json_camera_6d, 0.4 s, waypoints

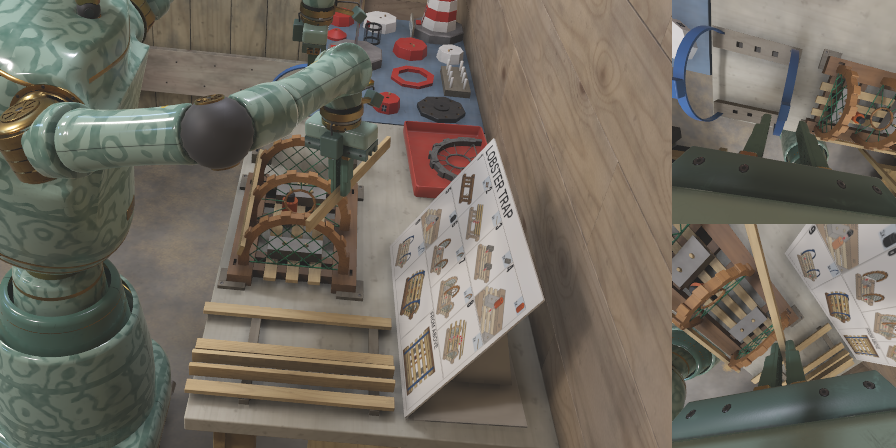R 8 -63 1328, -1 83 56, 89 26 -37, 7. L -49 -307 1628, -10 79 60, -3 60 -80, 36. Base. Camera 956, 9 -79 -60
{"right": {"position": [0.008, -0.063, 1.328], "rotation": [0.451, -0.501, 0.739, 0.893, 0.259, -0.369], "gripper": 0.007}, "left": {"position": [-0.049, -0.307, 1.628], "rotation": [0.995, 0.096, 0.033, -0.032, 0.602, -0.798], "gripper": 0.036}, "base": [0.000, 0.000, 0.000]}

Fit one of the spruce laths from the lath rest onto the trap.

{"right": {"position": [0.044, -0.095, 1.388], "rotation": [0.114, -0.596, 0.795, 0.992, 0.028, -0.122], "gripper": 0.000}, "left": {"position": [-0.050, -0.307, 1.628], "rotation": [0.995, 0.096, 0.033, -0.032, 0.601, -0.799], "gripper": 0.036}, "base": [0.000, 0.000, 0.000]}
